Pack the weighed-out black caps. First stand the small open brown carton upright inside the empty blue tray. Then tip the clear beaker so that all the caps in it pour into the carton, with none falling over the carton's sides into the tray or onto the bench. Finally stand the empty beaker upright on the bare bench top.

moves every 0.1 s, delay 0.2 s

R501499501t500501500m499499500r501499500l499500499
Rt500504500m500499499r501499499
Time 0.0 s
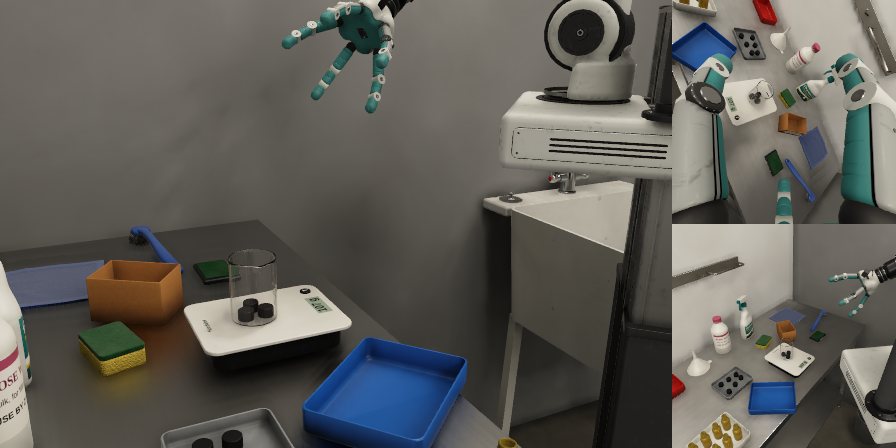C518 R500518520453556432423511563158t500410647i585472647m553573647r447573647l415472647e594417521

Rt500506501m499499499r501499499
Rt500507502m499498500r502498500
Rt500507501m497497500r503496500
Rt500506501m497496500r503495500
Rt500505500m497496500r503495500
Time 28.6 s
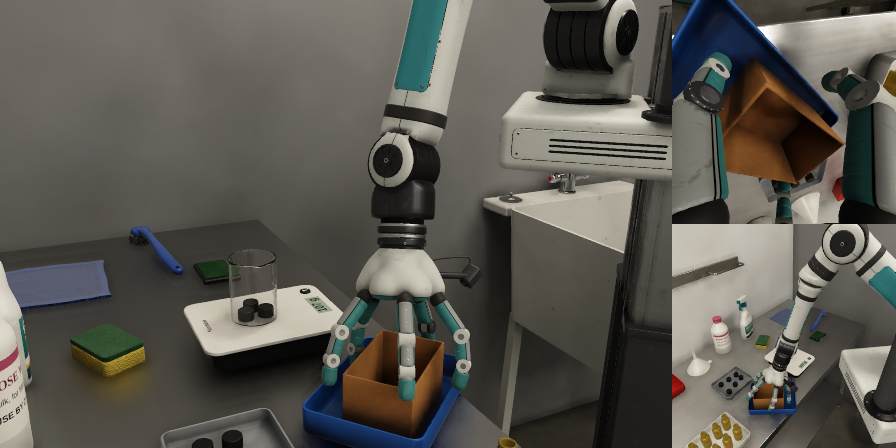C518 R518601423496594466442470424158t500410647i570477647m553573647r450569647l428477647e550448472

R501466501
R502473501
R501485500
R501495500
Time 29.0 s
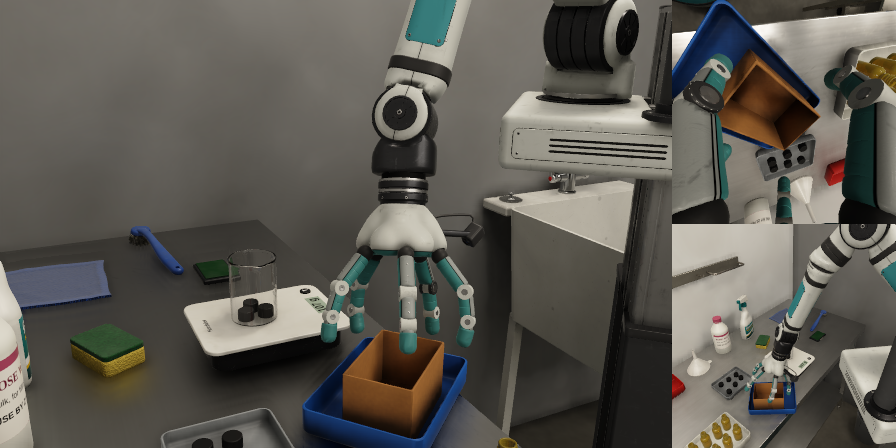C518 R518587424496594466442470424158t500410647i572477647m553573647r450569647l428477647e557438478

hold
hold
Rt500505500i504498501m500500499r503496500l509503500
R501499502t500507500m494491503r511485504l518506502
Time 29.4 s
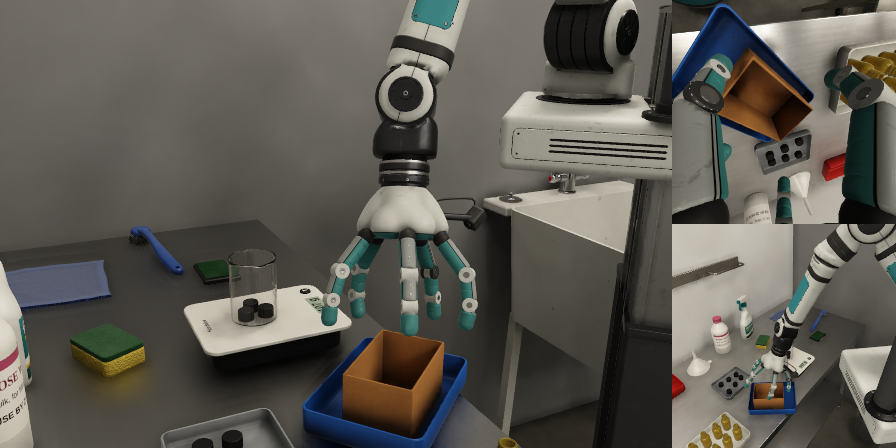C518 R518583423496594466442471424158t500410647i572477647m553573647r450569647l428477647e559436480

Rt500508500i504498501m489485506r511485504l511503504
Rt500505500i506498500m489485505r511485503l512504502
Rt500503500m489484504r511485501l517506499
Rm489484502r511485500l518506499
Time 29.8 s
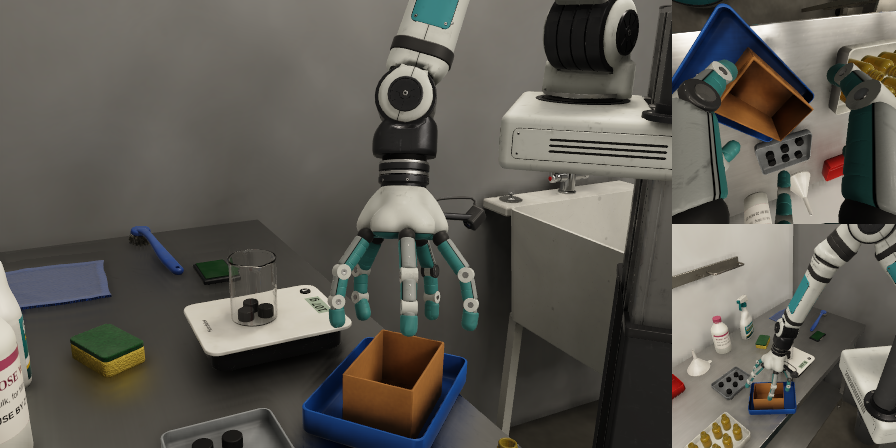C518 R518583424496594466442471424142t500417647i576475647m548566649r458558650l441481649e559436480

Rm489484501r511485499l517506498
Rm489485500r511485498l517505496
Rm491488499r509487497l517505495
Rm493491498r507490497l516505494
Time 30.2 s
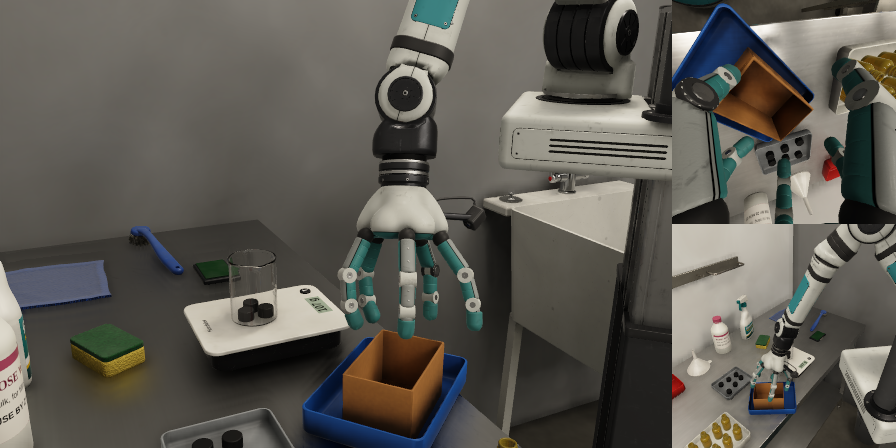C518 R518583423496594466442471424109t500420647i581473647m534547653r471541651l458487648e559436480

Rt500499500m495494498l515505493
Rm496495498l515505492
R500498502499500500500m497495497r501499499l514505491
R495492509496503499500t500499500m497496498l513504491
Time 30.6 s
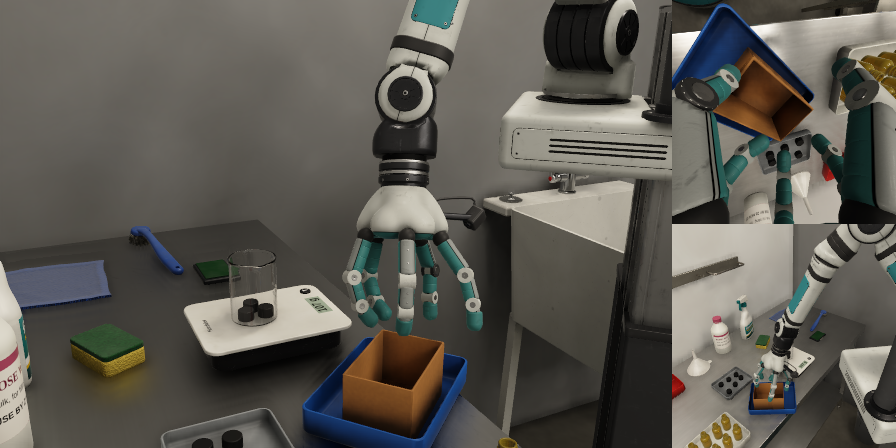C518 R518583423496594466442471424088t500420647i582473647m525534652r480527647l478493642e559436480

R489485518493506497500m497496497l513504490
R485480525491509495500l512504489
R483478527489511495500m498498498l511504489
R483479527487512495500m499499499l510503488
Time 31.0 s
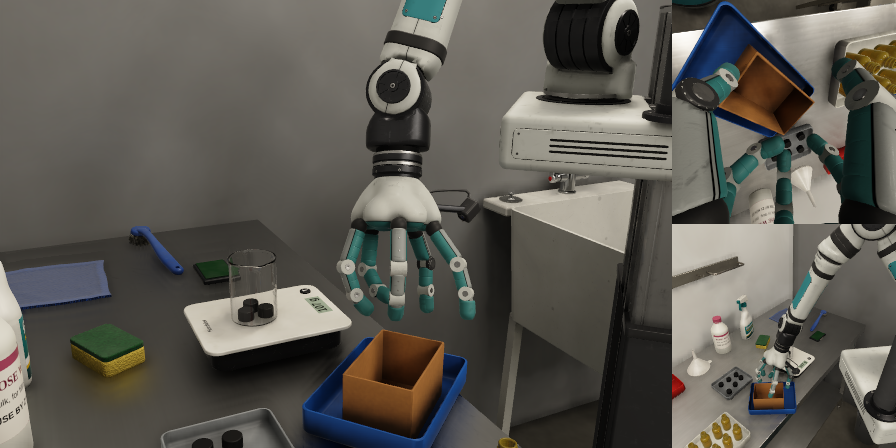C518 R515580427497592462439468428084t500418647i582473647m521529649r481526647l495498631e558434484

R483482527487513494500l509503487
R484485526487513494500l509503487
R484488525488512494500l508503487
R484491525488512494500l507502486
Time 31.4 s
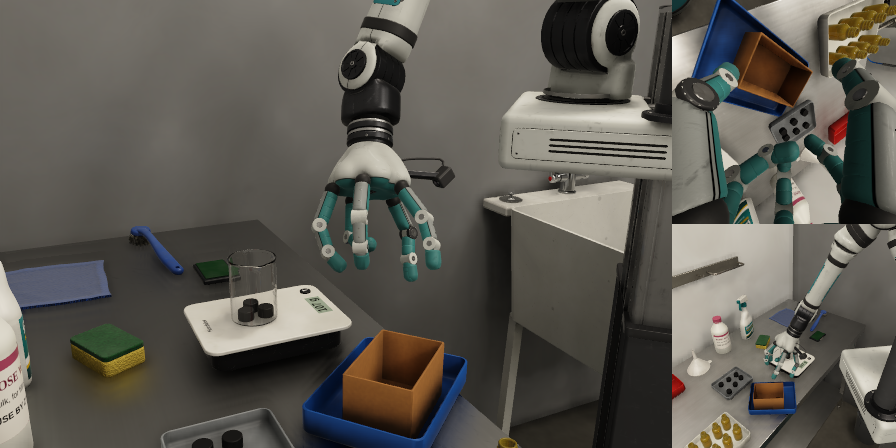C518 R508571438496584446424462447082t500418647i582473647m519527647r481526646l508502616e557431495

R485494525487512495500l506502487
R485496525487512495500l505502489
R485497526487512495500
R485499525487512494500
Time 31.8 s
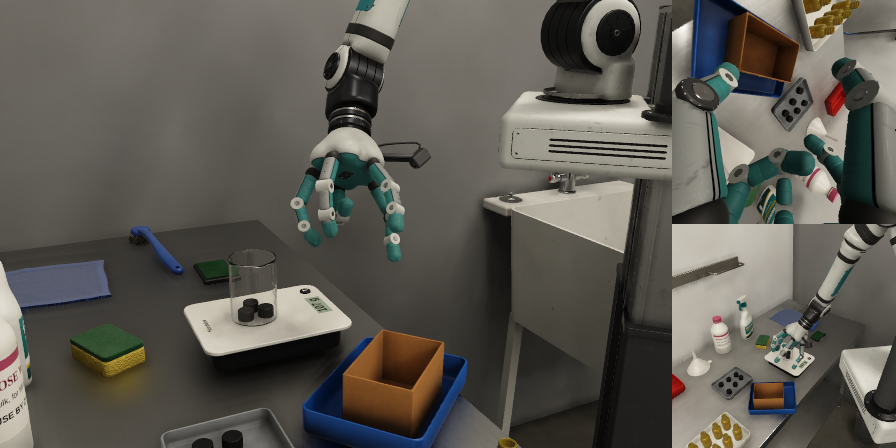C518 R500567448492573432413461469082t500418647i582473647m519526647r481526646l517505600e553431504

R486501525488513494500l501500498
R486503524488513495500
R486505524487512495500
R485507524487512494500
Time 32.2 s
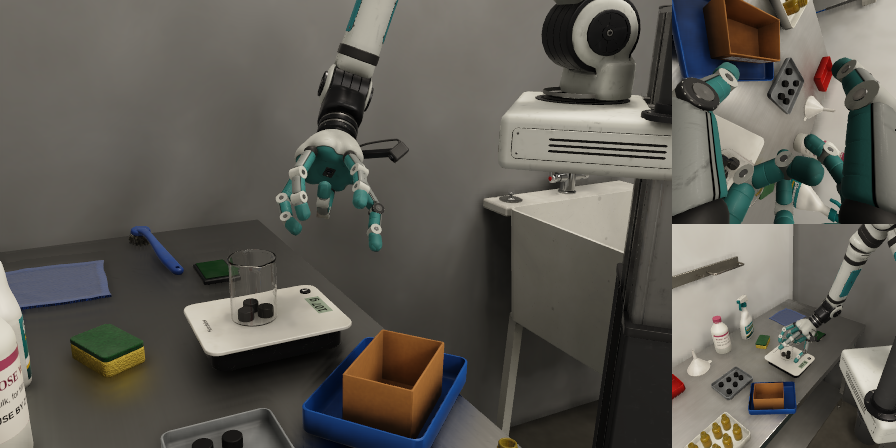C518 R493566459484560422406466493082t500418647i582473647m519526647r481526646l520507594e545436512

R486510524488512494500
R486512524488513495500
R486513525487513495500
R485515525487512495500
